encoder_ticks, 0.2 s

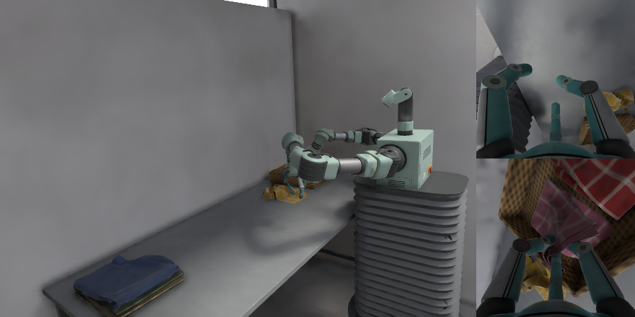R joints 82 41 -76 90 -147 91 22, 671 -250 898, 54 0 -84, -84 0 -54, 0, tips 0 -9 146, 3 5 147, -7 5 143. L joints 109 68 -95 119 -112 112 40, 403 323 950, 3 -10 -99, 91 42 -1, 63, tips 0 10 147, 43 -25 147, -50 -29 147. Torso joints 268. Base. Camera -371 1634 1492, 63 -74 -24, -78 -63 -8
2983,2518,1183,3076,373,3085,2297,0,0,-9,146,3,5,147,-7,5,143,3292,2820,963,3403,771,3320,2505,63,0,10,147,43,-25,147,-50,-29,147,268,0,0,2048

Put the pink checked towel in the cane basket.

2973,2522,1178,3087,374,3089,2302,44,0,22,122,-33,-19,105,25,-15,112,3292,2820,963,3403,771,3320,2505,62,0,10,147,43,-25,147,-51,-29,146,268,0,0,2048
